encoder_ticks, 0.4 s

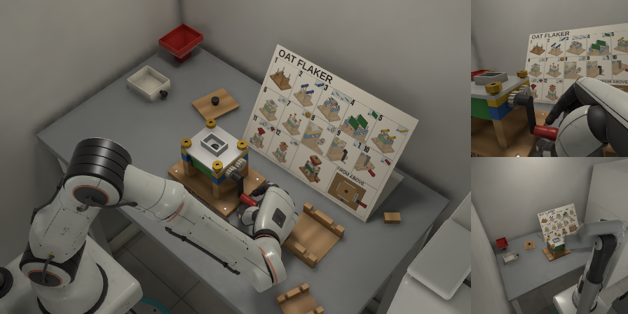R joints 54 22 118 49 85 -116, 507 -182 894, 19 68 -71, 97 0 26, 18, tips 21 39 176, 22 95 178, 9 61 105, -14 57 94, -30 56 84. Torso joints 418. Base. Camera -110 -724 2101, 45 43 -78, 67 -74 -2
2660,2295,3396,2607,3018,726,18,21,39,176,22,95,178,9,61,105,-14,57,94,-30,56,84,418,0,0,2048

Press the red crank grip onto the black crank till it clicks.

2688,2365,3291,2524,3092,734,16,21,41,176,22,93,178,9,62,105,-14,57,94,-30,56,84,418,0,0,2048
